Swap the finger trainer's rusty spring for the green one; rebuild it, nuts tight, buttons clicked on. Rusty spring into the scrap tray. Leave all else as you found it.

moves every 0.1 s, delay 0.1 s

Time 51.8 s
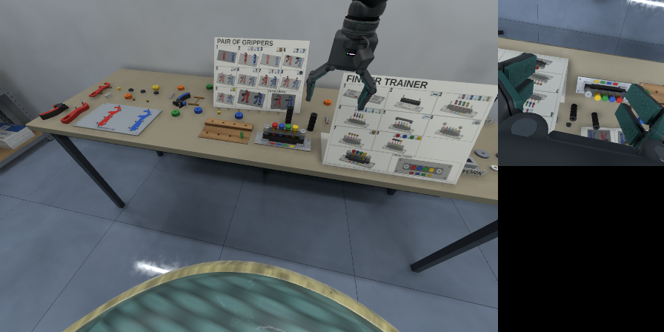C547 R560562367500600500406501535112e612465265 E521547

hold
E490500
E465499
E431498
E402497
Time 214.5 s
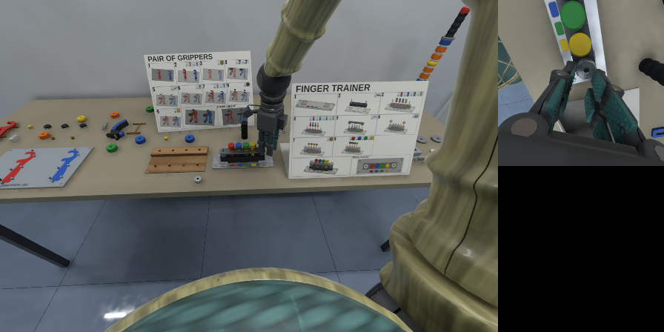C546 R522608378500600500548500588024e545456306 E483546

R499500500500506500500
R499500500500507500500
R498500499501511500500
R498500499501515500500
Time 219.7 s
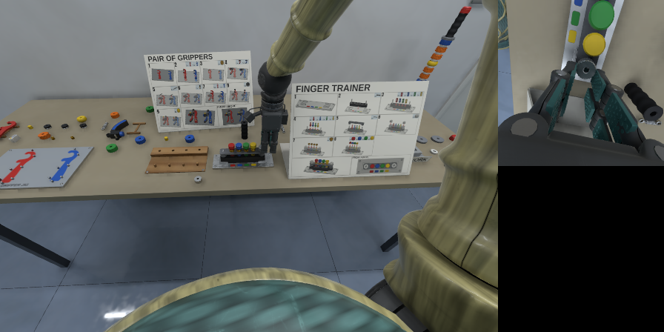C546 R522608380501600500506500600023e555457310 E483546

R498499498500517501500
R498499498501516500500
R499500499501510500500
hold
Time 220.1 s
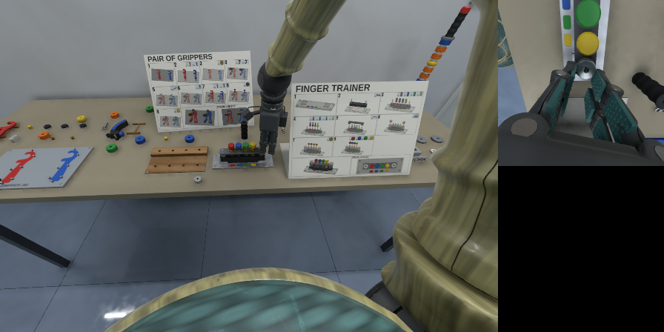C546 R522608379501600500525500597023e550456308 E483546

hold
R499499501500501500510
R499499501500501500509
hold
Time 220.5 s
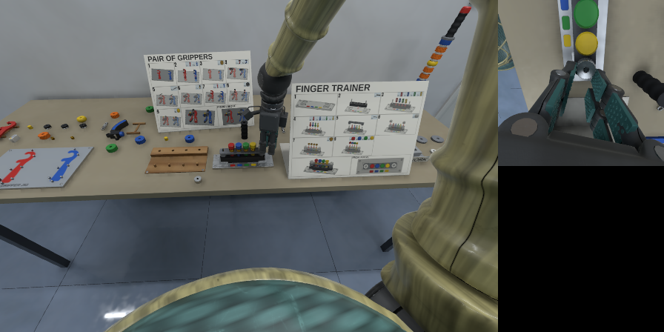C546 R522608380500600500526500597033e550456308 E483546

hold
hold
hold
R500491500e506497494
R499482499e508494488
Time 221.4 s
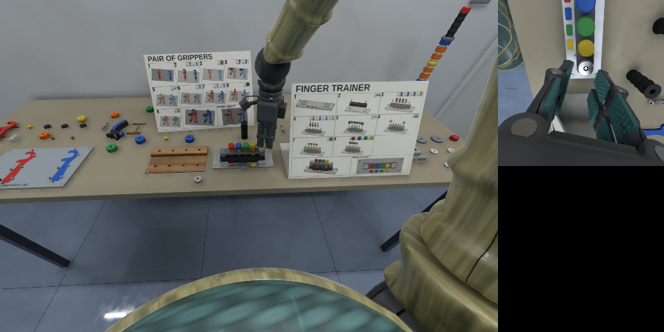C546 R517597378500600500524500597042e550453300 E483546

R451502482500493500500e475500496
R449503481500492500500e474501497
R448502481500492500500e475502497
R448502481500493501500
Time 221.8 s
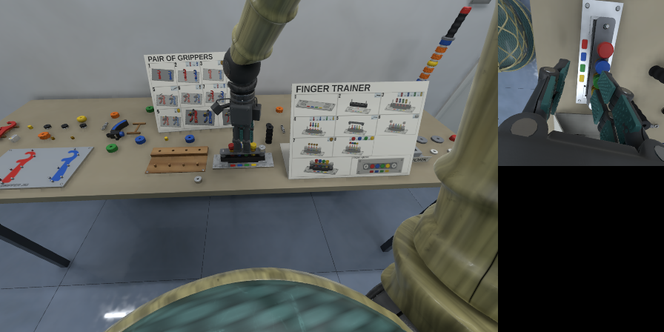C546 R493598369501600501512499599042e537453298 E483546

R448502481499493501500
R448502481499492501500
R449503481500492501500e475506499
R451507482500493501500e475507502
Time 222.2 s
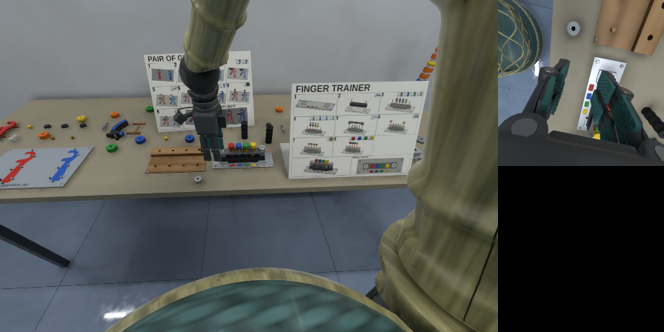C546 R473598362501600500502500600042e525455296 E483546

R462520486500495501500e474511509
R475531491500496501500e475515515
R488530496e482513516
R496522499e489509513
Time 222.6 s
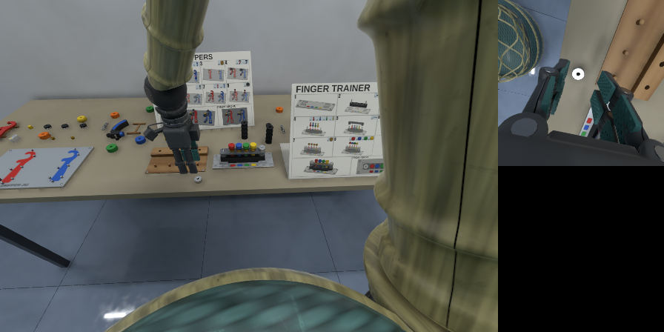C546 R459609356501600500494500600042e514460300 E483546

R500511500e496505508
R501504500500500500500
hold
hold
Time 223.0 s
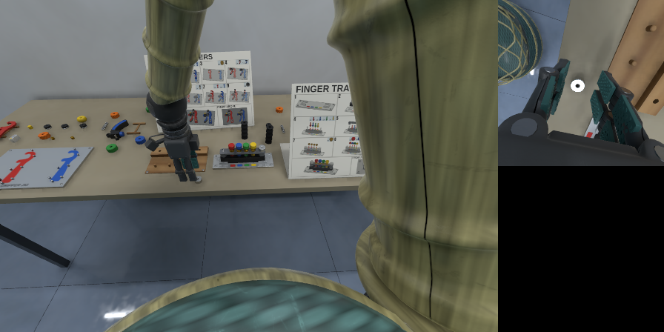C546 R459613356500600500494500600042e513462302 E483546

R500504501500500500492
R500510501
R499515500
R499517500
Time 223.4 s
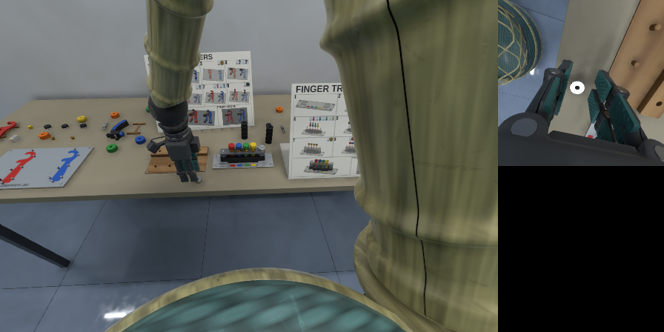C546 R458618356500600500494500600034e510463304 E483546

R500514500
R500511500
R500506500
hold
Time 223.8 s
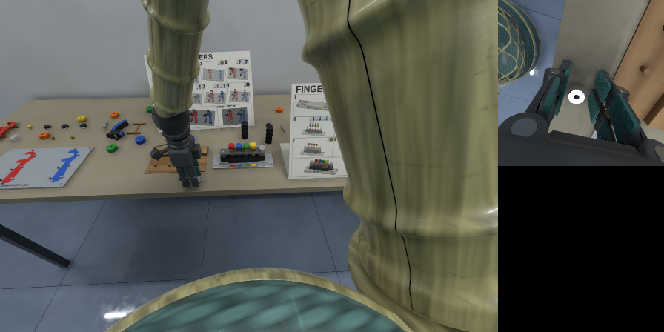C546 R458622356500600500494500600034e508466306 E483546

hold
R500499500500500500486
hold
hold
hold
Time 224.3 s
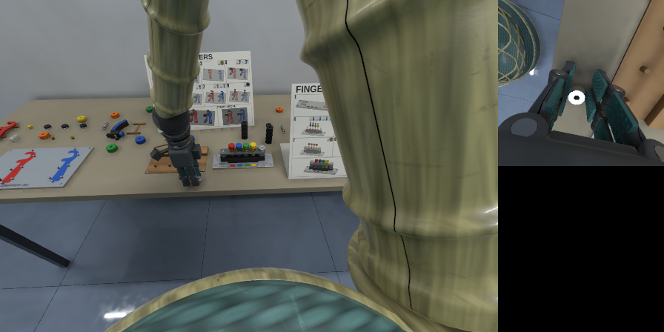C546 R458621357500600500494500600024e508466306 E483546

R500499499
R500492499
R500483500
R500469500e519487487
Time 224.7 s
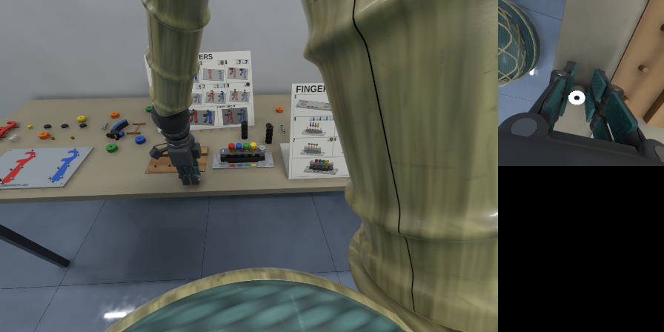C546 R459618356500600500494500600024e509464304 E483546

R501459500500499500500
R506459504500494500500
R510468508500488500500
R516483514499481500500
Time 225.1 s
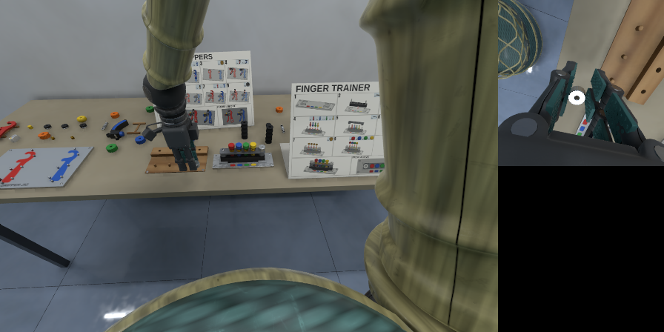C546 R461601358500600501485499599024e522457299 E483546

R522493519499474500500e538501526
R524497521500471500500e540504529
R524498521501471499500e539505527
R524498520501472499500
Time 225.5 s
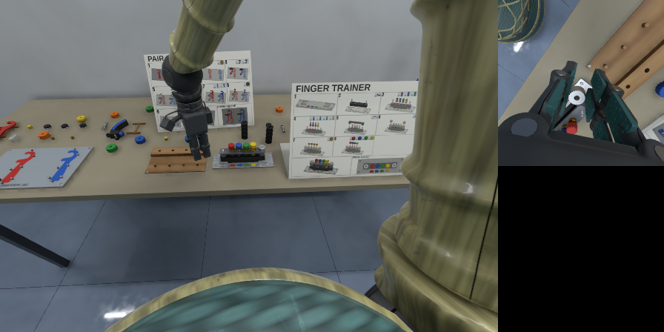C546 R472599368500600500441500581024e539459311 E483546

R523498520500472500500
R520502517500476500500
R516506513501481499500
R508510507501489499500
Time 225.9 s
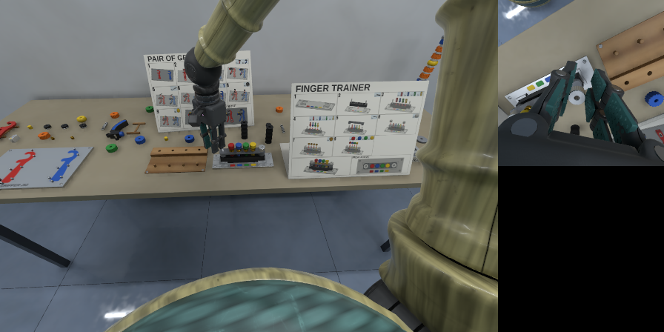C546 R480600375500600500418500557024e553463320 E483546

R503513502500496500500
R501509500500499500500
hold
hold
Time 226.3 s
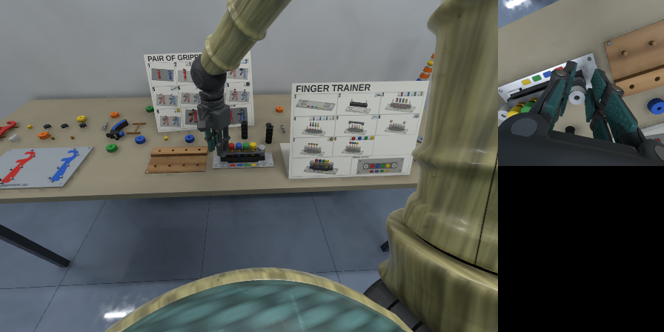C546 R481603375500600500417500555024e552464322 E483546

hold
R499501501
R499503501
R499504500e500503504
